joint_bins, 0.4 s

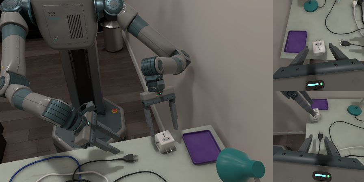R joints 67 -3 -52 59 -103 75 -38, 716 203 94, -1 67 -74, 100 -6 -6, 53. L joints 41 49 -30 115 -141 97 50, 669 400 89, 54 14 -83, 25 -97 0, 92. Torso joints 649. Camera 1252 215 811, -75 9 -65, 12 99 0

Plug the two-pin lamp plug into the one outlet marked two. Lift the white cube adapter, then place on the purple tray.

132 115 120 103 123 123 115 106 128 128 128 128 128 128 128 183 128
